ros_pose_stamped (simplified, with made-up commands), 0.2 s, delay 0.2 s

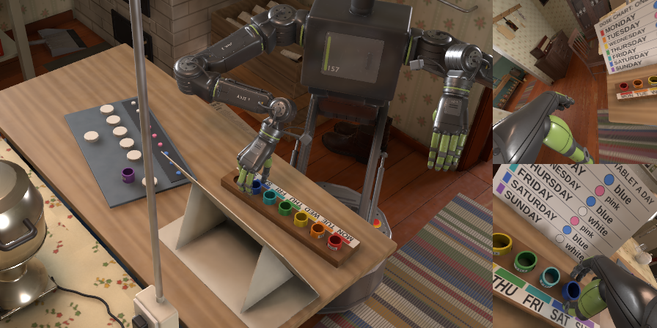R 449 -185 51, 0 0 -100, 87 -49 0, 45, tips 15 17 125, 24 76 125, 6 77 125, -10 40 64, -21 39 58. L 437 246 285, 0 0 -100, -100 0 0, 96, tips 15 12 123, 21 -106 124, 4 -106 125, -13 -107 122, -28 -104 102. Base. Camera 1689 77 1262, -72 -17 -67, -26 96 4
right_pose: {position: {x: 0.4488, y: -0.1849, z: 0.0510}, orientation: {x: 0.863, y: 0.506, z: -0.001, w: 0.000}}
right_gripper: {position: 0.0450}
right_thumb: {thumb_x: 0.0152, thumb_y: 0.0166, thumb_z: 0.1247}
right_index: {index_x: 0.0240, index_y: 0.0764, index_z: 0.1252}
right_middle: {middle_x: 0.0061, middle_y: 0.0767, middle_z: 0.1255}
right_ring: {ring_x: -0.0100, ring_y: 0.0404, ring_z: 0.0642}
right_little: {little_x: -0.0213, little_y: 0.0386, little_z: 0.0575}
left_pose: {position: {x: 0.4366, y: 0.2459, z: 0.2849}, orientation: {x: -0.707, y: 0.707, z: 0.001, w: 0.000}}
left_gripper: {position: 0.0960}
left_thumb: {thumb_x: 0.0151, thumb_y: 0.0120, thumb_z: 0.1231}
left_index: {index_x: 0.0211, index_y: -0.1057, index_z: 0.1242}
left_middle: {middle_x: 0.0040, middle_y: -0.1062, middle_z: 0.1253}
left_ring: {ring_x: -0.0125, ring_y: -0.1069, ring_z: 0.1215}
left_little: {little_x: -0.0281, little_y: -0.1044, little_z: 0.1022}
base: {forward: 0.0000, left: 0.0000, turn_left: 0.000}

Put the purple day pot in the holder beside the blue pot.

right_pose: {position: {x: 0.4468, y: -0.2138, z: 0.0773}, orientation: {x: 0.871, y: 0.492, z: -0.002, w: 0.000}}
right_gripper: {position: 0.0451}
right_thumb: {thumb_x: 0.0152, thumb_y: 0.0160, thumb_z: 0.1247}
right_index: {index_x: 0.0240, index_y: 0.0770, index_z: 0.1253}
right_middle: {middle_x: 0.0061, middle_y: 0.0771, middle_z: 0.1254}
right_ring: {ring_x: -0.0101, ring_y: 0.0401, ring_z: 0.0657}
right_little: {little_x: -0.0213, little_y: 0.0386, little_z: 0.0595}
left_pose: {position: {x: 0.4366, y: 0.2460, z: 0.2848}, orientation: {x: -0.707, y: 0.707, z: 0.001, w: 0.000}}
